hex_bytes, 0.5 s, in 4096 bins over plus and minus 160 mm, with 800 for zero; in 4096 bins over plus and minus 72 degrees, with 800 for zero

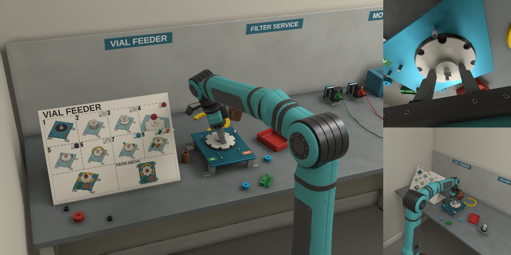R 129 937 1444, 33 94 2, -5 0 100, 45. Camera 1012, 1 53 85, 100 -2 0

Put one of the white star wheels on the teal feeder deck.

7AE82D6B97E68027C574C
